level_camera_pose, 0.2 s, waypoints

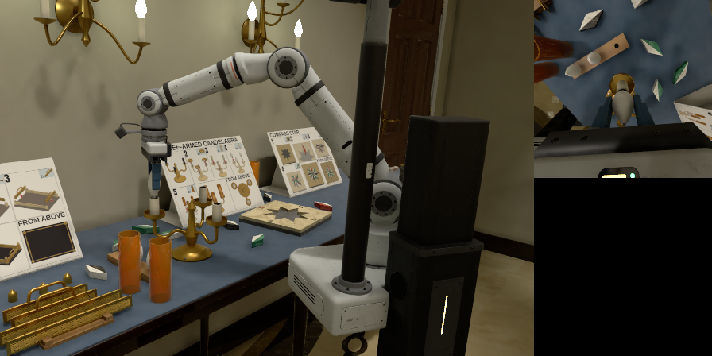R -298 333 1283, -1 100 3, -42 -3 91, 33. Base. Camera 1333, 1 23 97, 100 -4 0
R426583571499600503458497591033 B500500500

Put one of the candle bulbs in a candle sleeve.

R425583570499600503485497599044
